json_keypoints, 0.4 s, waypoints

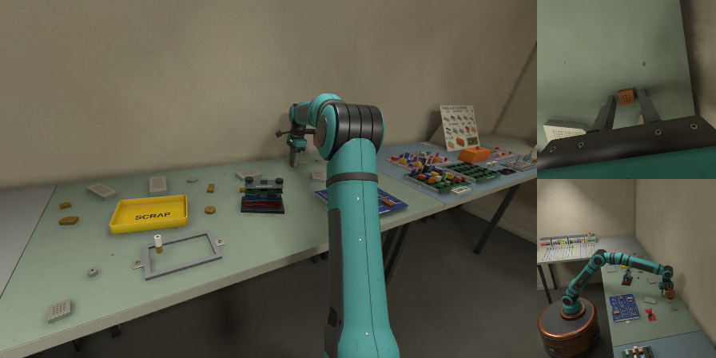R 792 -541 20, 0 0 -100, 93 -37 0, 38. Base. Camera 80 245 436, 67 -60 -44, -64 -77 8
{"arm": {"points": [791.4, -541.7, 139.6, 764.6, -530.5, 19.6, 818.5, -552.1, 19.5]}, "base": [0.0, 0.0, 0.000]}

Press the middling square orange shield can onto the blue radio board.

{"arm": {"points": [791.7, -541.9, 137.7, 782.4, -537.8, 17.7, 801.1, -545.3, 17.7]}, "base": [-0.2, -0.8, 0.000]}
